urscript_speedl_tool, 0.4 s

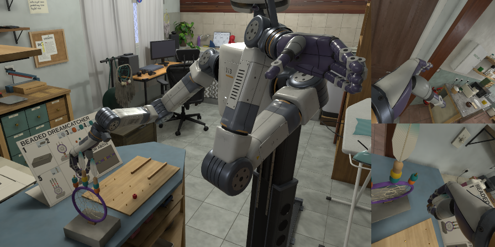R -393 586 933, -5 100 -1, -93 -5 -35, 5, tips 15 35 124, 24 55 126, 6 55 125, -10 42 56, -22 42 51. L 189 98 428, -38 29 -88, -90 13 43, 96, tips 15 12 123, 21 -106 124, 4 -106 125, -13 -107 122, -28 -104 102. Base. Camera 1620, 0 39 92, 100 1 0

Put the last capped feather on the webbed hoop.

speedl(in_tool([0.099, 0.040, -0.109, 0.00, 0.04, -0.72]), a=5) # right
rq_move(255) # right
set_thumb([0.000, 0.000, 0.000]) # right
set_index([0.000, 0.000, 0.000]) # right
set_middle([0.000, 0.000, 0.000]) # right
set_ring([0.000, 0.000, 0.000]) # right
set_little([0.000, 0.000, 0.000]) # right
speedl(in_tool([0.000, 0.000, 0.000, 0.00, 0.00, 0.00]), a=5) # left
rq_move(0) # left
set_thumb([0.000, 0.000, 0.000]) # left
set_index([0.000, 0.000, 0.000]) # left
set_middle([0.000, 0.000, 0.000]) # left
set_ring([0.000, 0.000, 0.000]) # left
set_little([0.000, 0.000, 0.000]) # left
set_base([0.000, 0.000, 0.000])
